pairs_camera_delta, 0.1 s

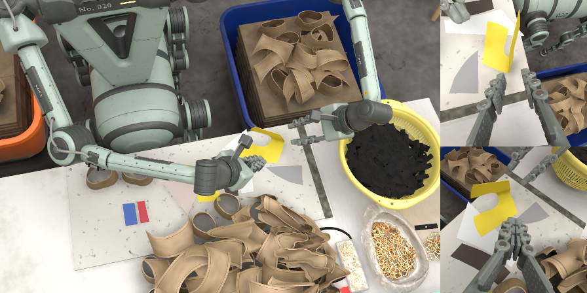R 96 40 1180, 51 -10 85, 64 71 -30, 0. L 201 -35 1227, -55 16 82, -16 -98 8, 29. Camera 1897, 2 -41 -91

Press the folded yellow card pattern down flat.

R: position x=+0 y=+0 z=+0 rotation rx=-0.1 ry=+0.0 rz=+0.0 grip=+1 | L: position x=+0 y=-11 z=+4 rotation rx=-3.5 ry=-3.2 rz=-6.8 grip=-29
